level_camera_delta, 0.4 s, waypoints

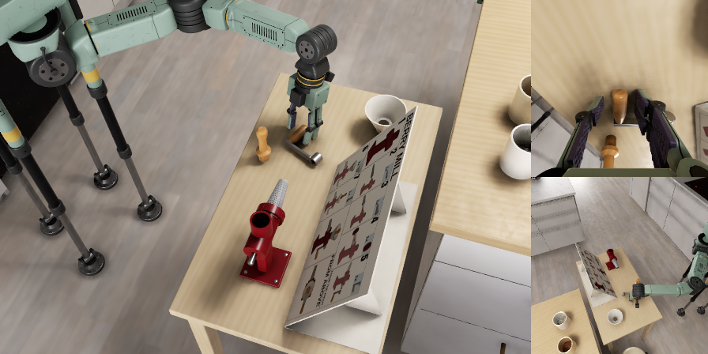R 25 1153 950, -15 98 -15, 73 0 -69, 50. Base. Camera 1178, -4 82 57, 100 5 0

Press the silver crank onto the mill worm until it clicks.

R500500500499501499459 B500500500
